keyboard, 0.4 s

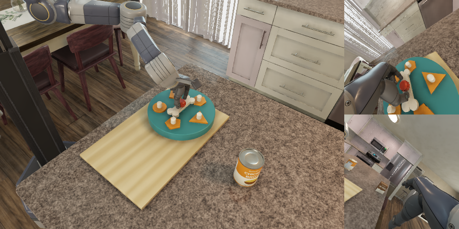R -432 482 397, 54 74 -40, 59 -67 -44, 96, tips 15 -12 123, 21 106 124, 4 106 125, -13 107 122, -28 104 102. L 33 634 698, 0 100 0, -47 0 -88, 24, tips 15 -20 124, 15 -74 126, 6 -43 74, -10 -40 66, -22 -39 59. Base. Camera 720, 0 71 70, 100 0 0

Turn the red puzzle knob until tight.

L> x9 thumb 0 -6 0 index 0 6 -1
